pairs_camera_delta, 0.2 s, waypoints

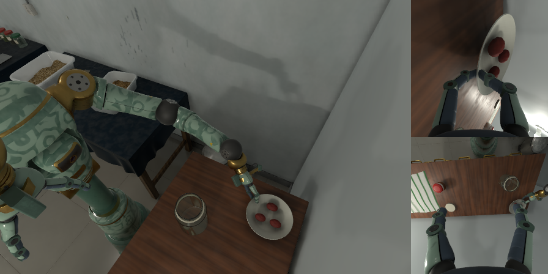R -193 103 290, 7 61 79, 49 -71 51, 83, tips 0 -50 96, 0 49 97. L 153 193 681, 44 89 5, 26 -8 -96, 0, tips 0 3 94, 0 -4 94. Camera 699, -7 -61 -79

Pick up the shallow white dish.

R: position x=+0 y=+0 z=+0 rotation rx=+0.0 ry=+0.0 rz=+0.0 | L: position x=+0 y=-1 z=-1 rotation rx=-0.1 ry=+0.0 rz=+0.0 thumb thumb_x=+0 thumb_y=-28 thumb_z=-30 index index_x=+0 index_y=+36 index_z=-52
